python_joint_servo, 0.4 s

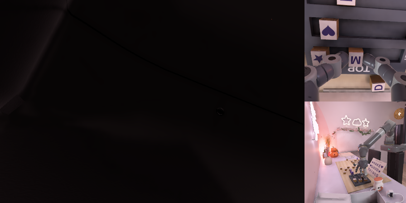R joints -44 64 -39 78 23 63 76, 670 211 49, -1 -6 -100, -11 -99 6, 20, tips 0 -22 176, 30 108 169, 0 21 178, -30 116 164. Torso joints 764. Base. Camera 244 214 510, 61 -44 -66, -62 -78 -5
arm.servo_j([-0.770, 1.113, -0.685, 1.363, 0.406, 1.107, 1.322])
arm.gripper.move(0.020)
arm.move_thumb(0.000, -0.022, 0.176)
arm.move_index(0.030, 0.108, 0.169)
arm.move_middle(0.000, 0.021, 0.178)
arm.move_ring(-0.030, 0.116, 0.164)
torso.move(0.764)
base.move(0.000, 0.000, 0.000)

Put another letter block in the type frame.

arm.servo_j([-0.768, 1.112, -0.683, 1.363, 0.408, 1.106, 1.319])
arm.gripper.move(0.017)
arm.move_thumb(0.000, -0.021, 0.176)
arm.move_index(0.030, 0.108, 0.170)
arm.move_middle(0.000, 0.020, 0.178)
arm.move_ring(-0.030, 0.115, 0.164)
base.move(0.000, 0.000, 0.001)
